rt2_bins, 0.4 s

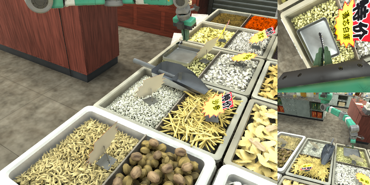R 562 444 98, 8 26 -96, 98 -19 3, 5. Base. Camera 1013 -739 596, -44 70 -57, 85 53 0

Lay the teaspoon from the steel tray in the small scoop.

0 149 91 140 135 130 69 254 128 128 128
